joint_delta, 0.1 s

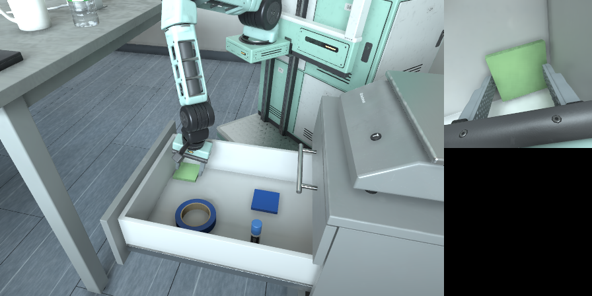R joints -15 66 26 101 112 -40 44, 641 107 23, 7 -22 -97, 71 -68 20, 66. Torso joints 299. Camera 918 763 656, -41 -67 -61, -85 52 0

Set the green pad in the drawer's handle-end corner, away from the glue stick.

R505501500498501500493500
